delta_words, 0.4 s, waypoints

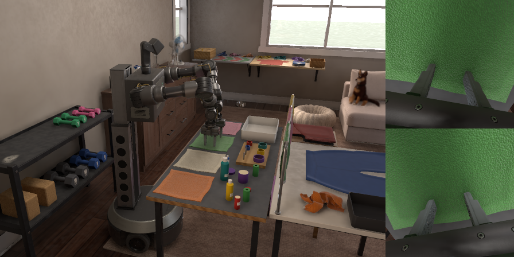R 119 885 1987, 0 100 0, 95 0 -32, 50. L 171 887 2140, 0 100 0, -95 0 32, 51. Base. Camera 906, 0 36 93, 100 -1 0

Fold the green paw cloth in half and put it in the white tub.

R down 4 tipaway 0 L down 4 tipaway 0 B500500499
